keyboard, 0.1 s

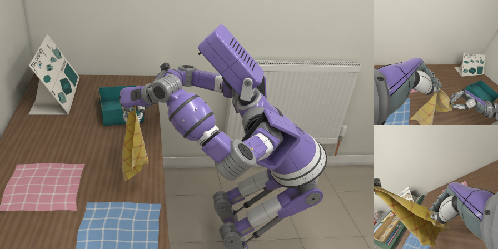R -157 823 1293, 9 32 -94, -100 0 -9, 0, tips 13 35 124, 22 49 125, 5 52 126, -13 51 122. L -145 665 1173, -7 71 70, 100 0 9, 0, tips 13 -43 124, 22 -47 125, 4 -48 125, -13 -47 122. Base. Camera 1051, 3 54 84, 100 -6 0

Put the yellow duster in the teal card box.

R> a1 f4 w5 k1 z30 thumb 0 -5 0 index 0 4 -1 middle 0 4 -1 ring 1 4 0
